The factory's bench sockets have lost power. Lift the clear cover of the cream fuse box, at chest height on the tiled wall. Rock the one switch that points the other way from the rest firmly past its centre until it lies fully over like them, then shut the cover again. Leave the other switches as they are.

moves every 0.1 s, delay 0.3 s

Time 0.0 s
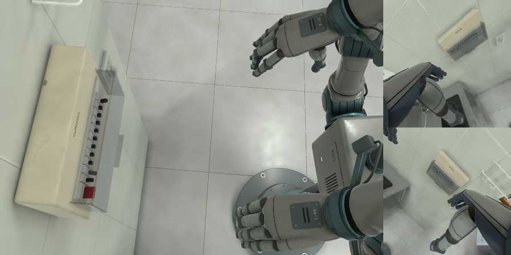C570 R545653333500600500400500495093t515490622i521603619m504605623r487605619l472601598e597680368 L534654266500600499600500505093t515510622i521397619m504395623r487394619l472398598e596681253

hold
Rt507504501i500503499m500501500
Rt534523501i501509496m500510498r500504498
Rt556553489i503523487m500522492r498514493l497504497
Rt552578469i505530479m500531485r497523486l494509493
Rt516587455i504526478m501530481r496529478l491515487
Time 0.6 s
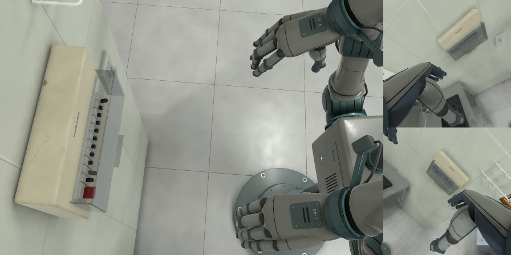C570 R545653333500600500400500495093t516491622i521604619m504605623r487605619l472601598e597680368 L534654266500600499600500505093t515510622i521397619m504395623r487394619l472398598e596681253

Rt489565461i503515485m501520485r497520483l492515485
Rt478537478i501503497m500510491l495506493
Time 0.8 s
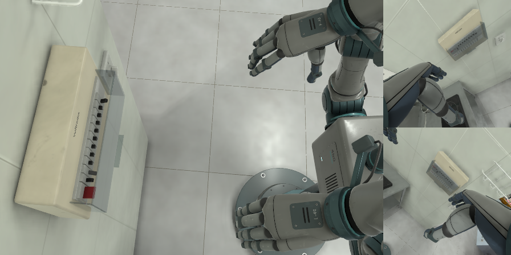C570 R545653333500600500400500495089t548511623i522614615m504615621r487610617l471602598e597680368 L534654266500600499600500505093t515510622i521397619m504395623r487394619l472398598e596681253

Rt486513493i500498502r499505494l498502498
Rt492499505i501492508m500478516r500493506l499498502
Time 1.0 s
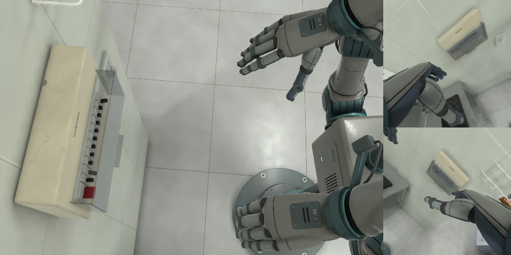C570 R545653333500600500400500495054t580566596i526634600m504636609r485628606l466611592e597680368 L534654266500600499600500505093t515510622i521397619m504395623r487394619l472398598e596681253

Rt491489513i502486512m500425520r502451523l502478515
Rt484482516i502477517m501393488r506404506l511438515
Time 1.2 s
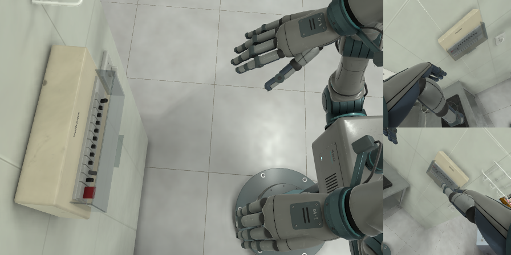C570 R545653333500600500400500495029t564598577i527639594m505645602r483638597l462619584e597680368 L534654266500600499600500505093t515510622i521397619m504395623r487394619l472398598e596681253

Rt479481514i502481513m501410458r508403472l518420490
Rt482489507m501454454r501436455l515435469
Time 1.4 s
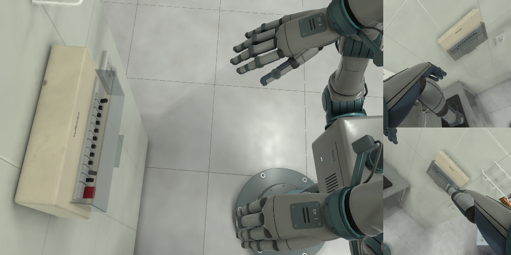C570 R545653333500600500400500495022t558601577i527636598m504642605r483638596l461618585e597680368 L534654266500600499600500505093t515510622i521397619m504395623r487394619l472398598e596681253

Rt490493502i500494503r500477468l512470468
Rt496498500m500497491r502495488l506493484
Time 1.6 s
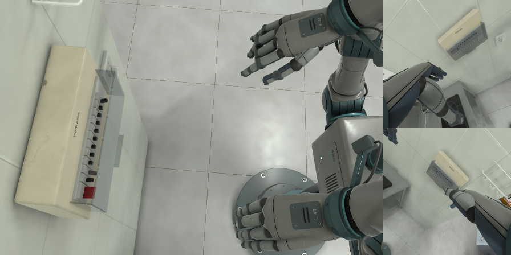C570 R545653333500600500400500495000t550592588i528624607m504575622r490591618l465594600e597680368 L534654266500600499600500505093t515510622i521397619m504395623r487394619l472398598e596681253

Rt500497500m500499496r501499497
R498503499502500501500r501499497l501499497
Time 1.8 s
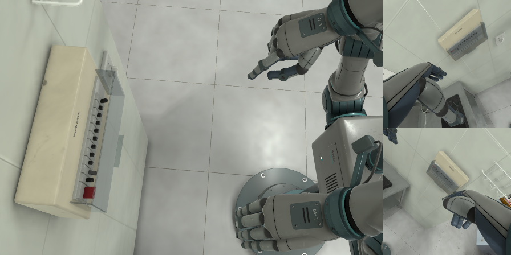C570 R545653333500600500400500495000t536582594i529613614m505532584r489532586l476537585e597680368 L534654266500600499600500505093t515510622i521397619m504395623r487394619l472398598e596681253

R495506498504499503500t500498500r500499497l501499497
R491512497507497505500t500499500r500499497
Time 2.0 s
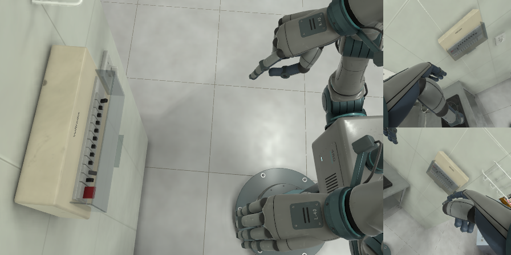C570 R545653333500600500400500495000t533580594i529611615m505529576r491528575l480530570e597680368 L534654266500600499600500505093t515510622i521397619m504395623r487394619l472398598e596681253

R486518496511496508500r500499497l501500497
R483522495514496510500r500499497
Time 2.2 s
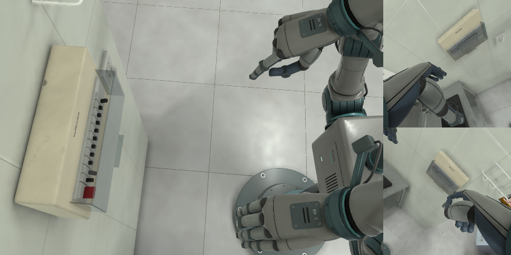C570 R545654333499600502400499495000t533579594i529610616m505529574r491527574l480529569e597680369 L534654266500600499600500505093t515510622i521397619m504395623r487394619l472398598e596681253

R483523495515496510500l501500498
R484522494515495510500r500500498
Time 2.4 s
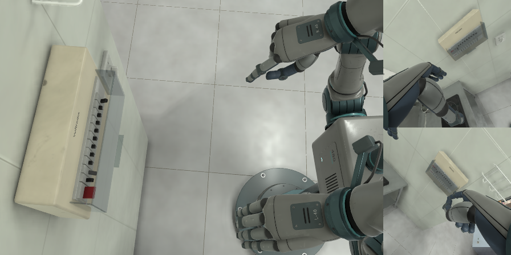C570 R543656332496600507400496493000t533578594i529610616m505529574r492526572l480529567e596681372 L534654266500600499600500505093t515510622i521397619m504395623r487394619l472398598e596681253

R483522494515495510500l501500499
R482523495515496510500
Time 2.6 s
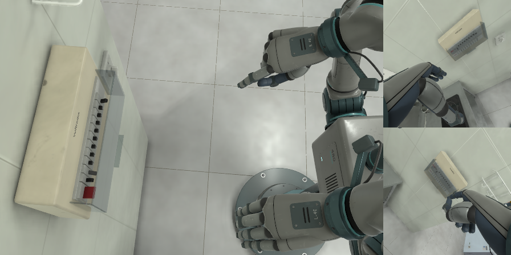C570 R538661331488598517401490489000t533578594i529610616m505529574r492526570l481529566e593683377 L534654266500600499600500505093t515510622i521397619m504395623r487394619l472398598e596681253

R482523495515496510500
R482523495515495510500e483512511
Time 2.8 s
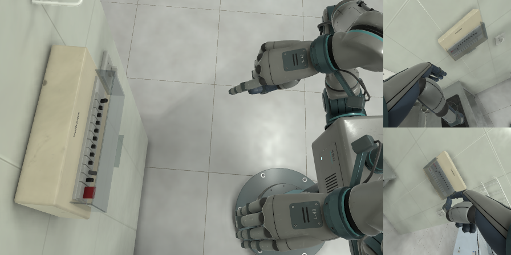C570 R535666331480594528403484484000t533578594i529610616m505529574r492526569l481529565e590684381 L534654266501600499600500505093t515510622i521397619m504395623r487394619l472398598e596681253

R482522496514495510500e482513510
R481522496514495510500
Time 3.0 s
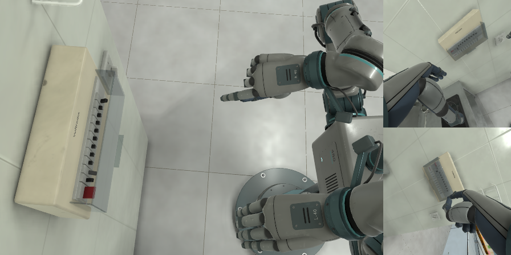C570 R530671330472588538405479479000t533578594i529610616m505529574r492526569l481529564e587686384 L534654266500600499600500505093t515510622i521397619m504395623r487394619l472398598e596681253

R482522496515495510500
R482522496515496510500e483513506
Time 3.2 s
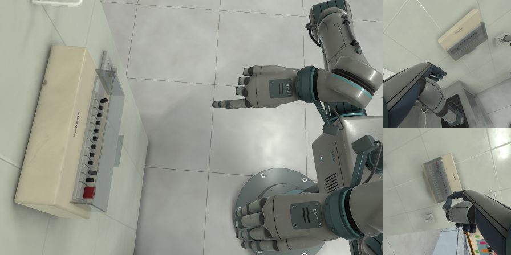C570 R526675329464581546407474472000t533578594i529610616m505529574r492526569l481529564e584689386 L534654266500600499600500505093t515510622i521397619m504395623r487394619l472398598e596681253

R482521496515496510500
R480522495515495510500
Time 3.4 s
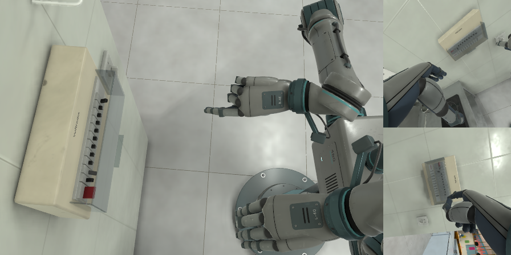C570 R522680328456572553411471466000t533578594i529610616m505529574r492526569l481529564e580692388 L534654266501600499600500505093t515510622i521397619m504395623r487394619l472398598e596681253

R480522496515495510500
R481521496515496510500
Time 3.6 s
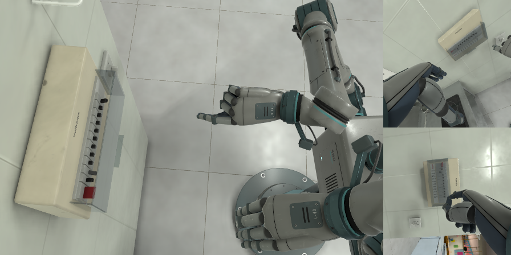C570 R517684328449562560414468459000t533578594i529610616m505529574r492526569l481529564e577694389 L534654266501600499600500505093t515510622i521397619m504395623r487394619l472398598e596681253

R482521496515496510500
R481521496514495510500
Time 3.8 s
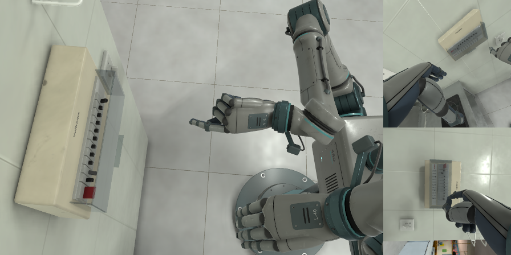C570 R513689327442551564418467452000t533578594i529610616m505529574r492526569l481529564e574697391 L534654266500600499600500505093t515510622i521397619m504395623r487394619l472398598e596681253

R481521496514495510500e486517506
R481521496515496510500e484519505
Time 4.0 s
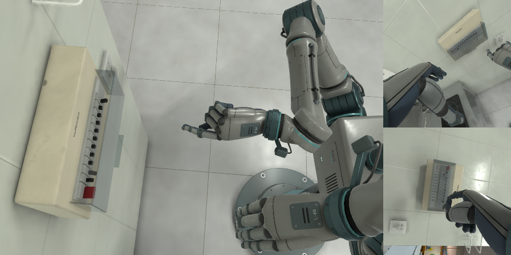C570 R508693326437538567423467446000t533578594i529610616m505529574r492526569l481529564e572699392 L534654266500600499600500505093t515510622i521397619m504395623r487394619l472398598e596681253

R480521497515496510500e483522505
R480519497515496510500e486521506
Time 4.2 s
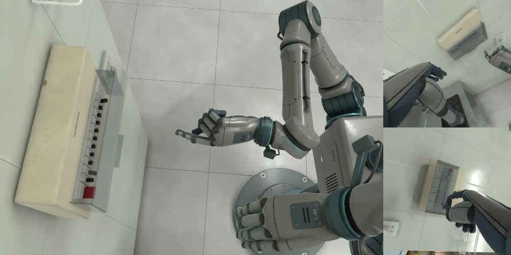C570 R504697325432525568427468439000t533578594i529610616m505529574r492526569l481529564e570702393 L534654266500600499600500505093t515510622i521397619m504395623r487394619l472398598e596681253

R480520496515495510500
R481519496515495510500e491518506
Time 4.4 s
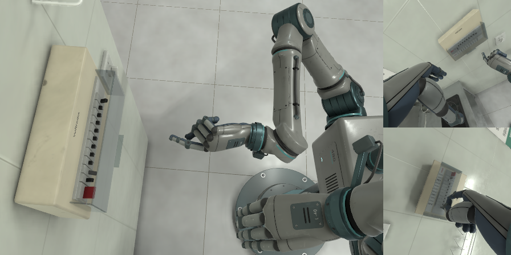C570 R500701324428512568432469433000t533578594i529610616m505529574r492526569l481529564e566706394 L534654266500600499600500505093t515510622i521397619m504395623r487394619l472398598e596681253

R481518496515496510500e489522506
R484516497513496508500e491521506
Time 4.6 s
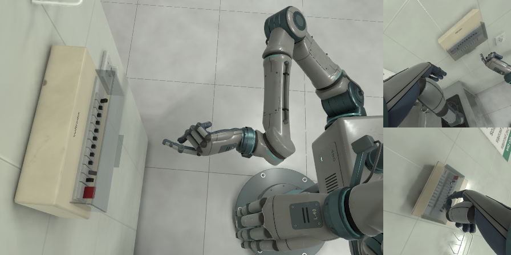C570 R495705324425499566436472428000t533578594i529610616m505529574r492526569l481529564e563710395 L534654266500600499600500505093t515510622i521397619m504395623r487394619l472398598e596681253

R488512498509497505500
R494506499505499503500
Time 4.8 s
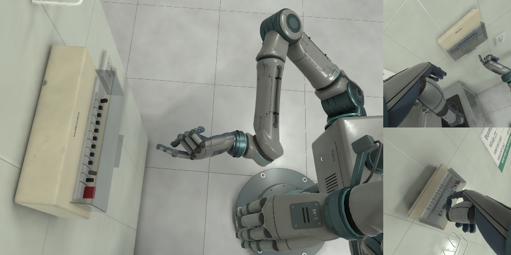C570 R491709323423486563441476423000t533578594i529610616m505529574r492526569l481529564e561714396 L534654266501600499600500505093t515510622i521397619m504395623r487394619l472398598e596681253

R498502499
hold
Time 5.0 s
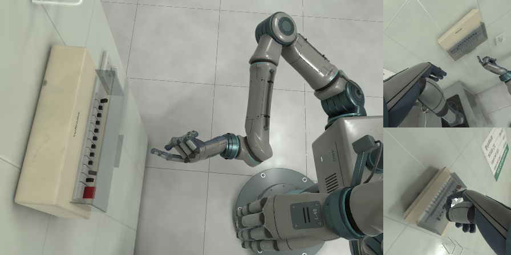C570 R487712322423475558445481419000t533578594i529610616m505529574r492526569l481529564e559719397 L534654266500600499600500505093t515510622i521397619m504395623r487394619l472398598e596681253

hold
R499500501
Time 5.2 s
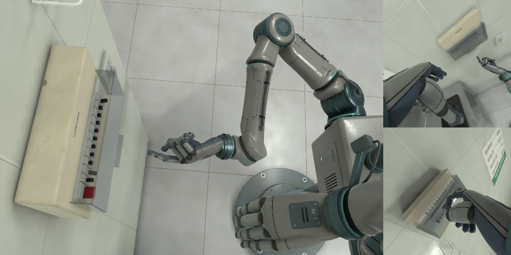C570 R485714321423471556446483418000t533578594i529610616m505529574r492526569l481529564e559720398 L534654266501600499600499505093t515510622i521397619m504395623r487394619l472398598e596681253

R495501501501500502500
R489503500503500505500
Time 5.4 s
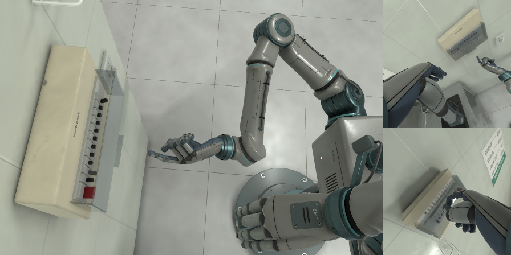C570 R485714321423470556446483417000t533578594i529610616m505529574r492526569l481529564e558720398 L534654266500600499600500505093t515510622i521397619m504395623r487394619l472398598e596681253

R479505499506501508500
R470507500508502510500
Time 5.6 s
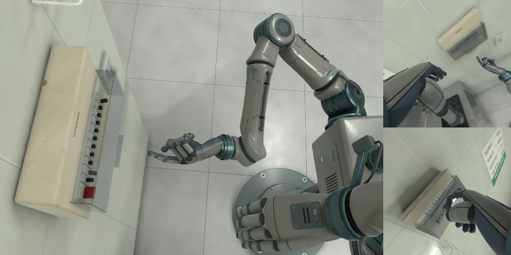C570 R485714321423470556446483417000t533578594i529610616m505529574r492526569l481529564e558720398 L534654266500600499600500505093t515510622i521397619m504395623r487394619l472398598e596681253

R465506501508502509500
R466503501506501507500
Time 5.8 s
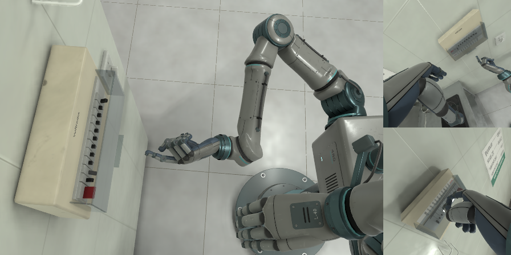C570 R483714321424466556447483417000t533578594i529610616m505529574r492526569l481529564e558721397 L534654266500600499600500505093t515510622i521397619m504395623r487394619l472398598e596681253

R469500502503501504500e491512492
R474496502e492514495
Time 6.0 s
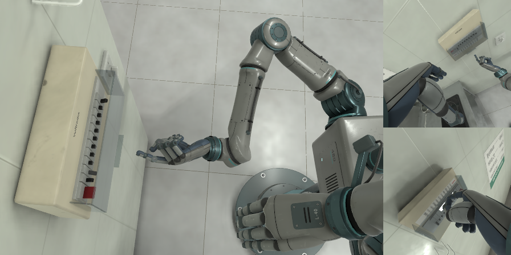C570 R477715321428457555447484417000t533578594i529610616m505529574r492526569l481529564e555723395 L534654266500600499600500505093t515510622i521397619m504395623r487394619l472398598e596681253

R484492502e496509498
R493488501e499506501 Le500500499
